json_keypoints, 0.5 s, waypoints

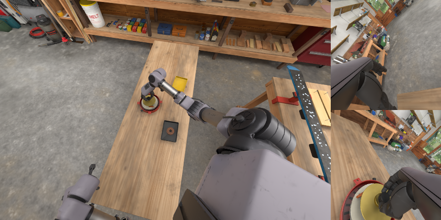R 539 -341 97, -1 -1 -100, 56 83 -1, 20, tips 14 30 123, 22 66 125, 5 65 125, -11 40 63, -27 38 57. L 450 295 159, -10 21 -97, -69 -72 -8, 96, tips 15 12 123, 26 -105 124, 5 -106 125, -16 -106 122, -40 -102 103. Base. Camera 193 -50 831, 23 -34 -91, -83 -55 0
{"right": {"points": [539.7, -339.6, 216.8, 527.6, -357.1, 97.0, 549.9, -324.0, 96.6], "thumb": [14.2, 30.5, 123.4], "index": [22.1, 65.5, 125.2], "middle": [5.0, 65.3, 124.6], "ring": [-11.4, 40.0, 63.1], "little": [-27.1, 37.8, 57.0]}, "left": {"points": [462.1, 269.7, 275.9, 410.3, 253.1, 154.2, 490.5, 336.3, 164.0], "thumb": [15.0, 12.0, 123.1], "index": [25.9, -105.4, 124.4], "middle": [5.0, -106.2, 125.3], "ring": [-16.1, -106.3, 121.7], "little": [-39.7, -102.0, 103.2]}, "base": [0.0, 0.0, 0.000]}

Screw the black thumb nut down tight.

{"right": {"points": [540.1, -339.2, 216.9, 527.2, -337.4, 96.9, 552.2, -340.9, 96.9], "thumb": [17.3, 51.4, 116.4], "index": [21.1, 53.6, 122.1], "middle": [5.0, 54.6, 120.7], "ring": [-11.4, 41.0, 58.1], "little": [-27.2, 37.9, 53.7]}, "left": {"points": [462.6, 269.9, 275.8, 411.0, 253.5, 154.0, 491.2, 336.7, 164.0], "thumb": [15.0, 11.9, 123.1]}, "base": [0.1, 0.0, 0.000]}
